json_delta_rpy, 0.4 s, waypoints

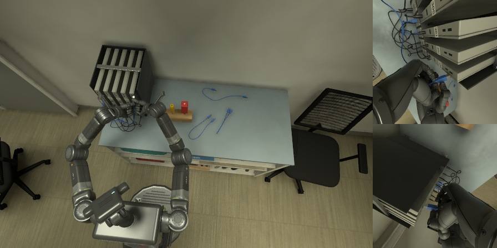R 670 117 289, 33 94 0, 8 -3 -100, 15, tips 17 25 106, 17 67 108, 6 44 70, -10 41 62, -22 40 55. L 659 95 285, 58 -79 -19, -17 -34 92, 0, tips 18 -36 106, 19 -52 108, 7 -45 63, -10 -43 56, -22 -42 51. Base. Camera 154 -247 1354, 35 3 -93, 10 -100 1

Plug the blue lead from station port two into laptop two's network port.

{"right": {"position": {"x": -2.7, "y": -6.3, "z": 0.2}, "grip": 0.13, "thumb": {"thumb_x": -0.1, "thumb_y": 2.1, "thumb_z": -0.4}, "index": {"index_x": 0.0, "index_y": -0.9, "index_z": 0.0}, "middle": {"middle_x": 0.0, "middle_y": 0.0, "middle_z": 7.1}, "ring": {"ring_x": 0.0, "ring_y": -0.3, "ring_z": 3.6}, "little": {"little_x": 1.0, "little_y": -1.0, "little_z": 4.0}}, "left": {"position": {"x": 0.4, "y": 0.6, "z": -0.2}, "rotation": {"roll": 0.0, "pitch": 0.0, "yaw": -0.1}, "thumb": {"thumb_x": 1.1, "thumb_y": -9.0, "thumb_z": -5.0}, "index": {"index_x": 2.6, "index_y": 10.0, "index_z": -6.0}, "middle": {"middle_x": -0.1, "middle_y": 0.7, "middle_z": 0.5}, "ring": {"ring_x": -0.1, "ring_y": -0.1, "ring_z": -0.4}, "little": {"little_x": 0.4, "little_y": -0.1, "little_z": 0.2}}}
